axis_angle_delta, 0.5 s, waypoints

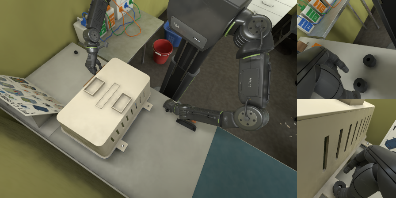R 449 -285 184, -7 37 -93, 92 37 8, 19, tips 12 17 104, 13 61 105, 5 37 62, -8 34 55, -18 32 50. L 251 132 47, 0 -2 -100, 30 95 -2, 25, tips 12 -13 104, 13 -65 106, 5 -37 62, -8 -34 56, -18 -33 50. Base. Camera 690 209 903, -40 -22 -89, -67 73 12

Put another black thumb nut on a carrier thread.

right position: 0.0 0.0 0.0; rotation: 0.49 -0.70 -0.52 0.2; thumb: -0.1 0.0 0.0; index: 0.0 0.0 0.0; middle: 0.0 0.0 0.0; ring: 0.0 0.0 -0.1; little: 0.0 0.0 0.0
left position: -0.1 0.2 -3.0; rotation: -0.50 -0.80 -0.32 0.1; gripper: 2.5; thumb: 0.0 0.0 0.0; middle: 0.0 0.0 0.0; ring: 0.0 0.0 0.0; little: 0.0 0.1 0.0
base: 0.0 0.0 0.0
